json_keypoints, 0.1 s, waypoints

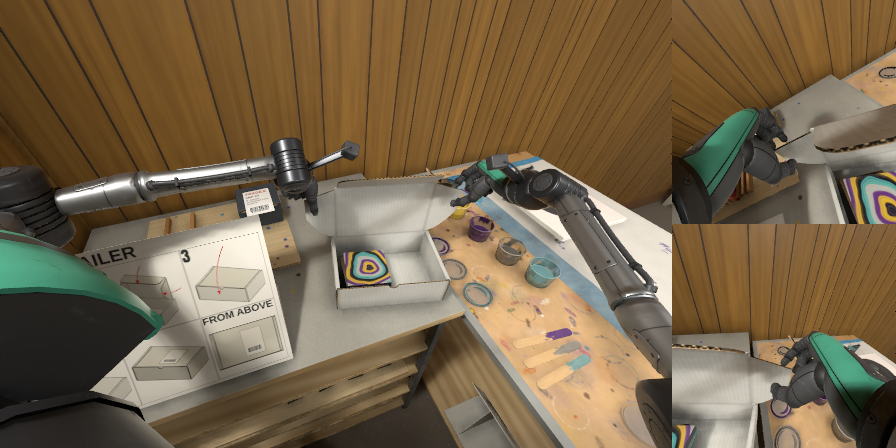R 695 70 197, 7 57 -82, 93 25 25, 19, tips 15 23 124, 15 71 126, 6 44 74, -10 40 66, -21 39 59. L 518 347 194, 20 -6 -98, -68 -73 -10, 18, tips 15 -24 124, 15 -70 125, 6 -44 74, -10 -40 66, -21 -39 60. Base. Head 29 40. Camera 93 41 602, 64 37 -67, 48 -88 -2
{"right": {"points": [686.5, 1.6, 295.5, 677.2, 64.7, 192.0, 713.4, 74.4, 201.9], "thumb": [15.5, 23.4, 124.1], "index": [15.1, 70.6, 125.6], "middle": [6.2, 43.7, 73.9], "ring": [-9.9, 40.1, 65.8], "little": [-20.9, 39.4, 59.3]}, "left": {"points": [493.8, 354.4, 311.2, 504.8, 333.4, 192.0, 530.8, 361.0, 195.6], "thumb": [14.6, -23.6, 124.1], "index": [15.2, -69.9, 125.3], "middle": [6.3, -43.6, 74.5], "ring": [-9.8, -40.1, 65.9], "little": [-20.9, -39.2, 59.7]}, "base": [0.0, 0.0, 0.000], "head": [0.504, 0.702]}

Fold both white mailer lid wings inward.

{"right": {"points": [688.1, 1.0, 296.9, 679.4, 64.4, 193.9, 711.2, 73.4, 202.4], "thumb": [15.5, 26.4, 124.0], "index": [15.1, 65.6, 125.6], "middle": [6.1, 44.4, 74.3], "ring": [-9.9, 39.9, 66.5], "little": [-20.6, 39.4, 59.3]}, "left": {"points": [493.0, 354.0, 311.1, 505.8, 334.5, 192.1, 528.9, 359.5, 195.4], "thumb": [15.2, -27.1, 124.1], "index": [15.2, -66.4, 125.3], "middle": [6.9, -43.7, 73.1], "little": [-20.6, -39.0, 58.8]}, "head": [0.500, 0.701]}
